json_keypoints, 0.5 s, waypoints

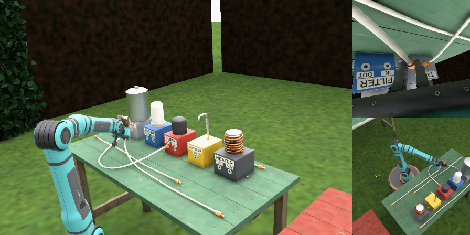R 620 249 96, 66 34 -67, -46 89 0, 16. Camera -645 -1195 882, 73 59 -33, 61 -79 -7
{"arm": {"points": [540.9, 208.4, 176.6, 628.6, 233.2, 96.5, 611.9, 265.6, 96.5]}}

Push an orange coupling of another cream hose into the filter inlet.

{"arm": {"points": [604.3, 235.3, 148.0, 693.4, 217.5, 69.0, 695.1, 237.5, 68.9]}}
